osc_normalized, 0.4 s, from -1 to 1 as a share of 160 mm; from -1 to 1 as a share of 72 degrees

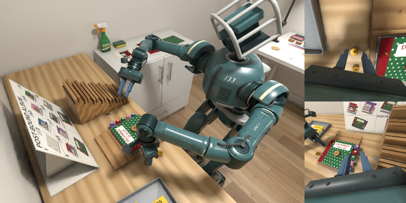R 515 -200 146, 67 46 -58, 57 -82 0, 28. L 554 101 36, -1 -1 -100, -17 -98 1, 38. Base. Camera 775 483 749, -39 -63 -67, -86 51 2

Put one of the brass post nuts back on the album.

[0.000, 0.000, 0.000, 0.000, 0.000, 0.000, 0.49, 0.003, 0.004, -0.111, 0.000, 0.000, 0.000, 0.31, 0.000, 0.000, 0.000]
